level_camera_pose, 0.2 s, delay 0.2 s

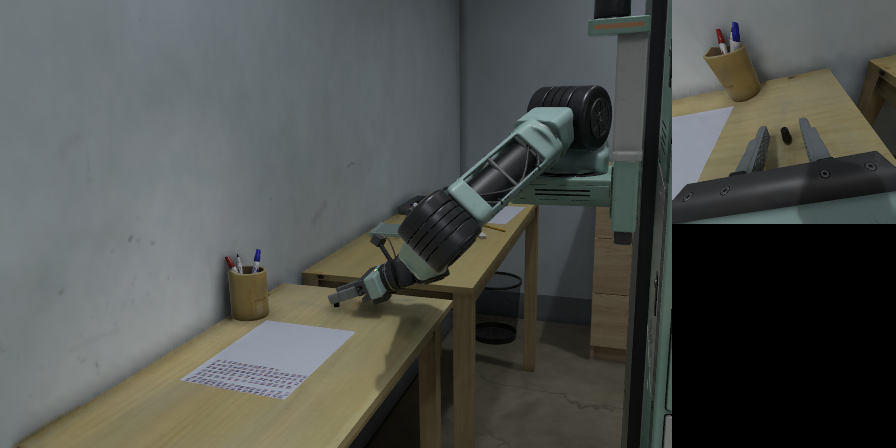R -17 469 1360, -87 38 32, 35 0 94, 42. Camera 498, -1 22 98, 100 5 0
R496617590413538532535500594042

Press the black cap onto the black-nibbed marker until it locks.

R496617590413538532535500594000
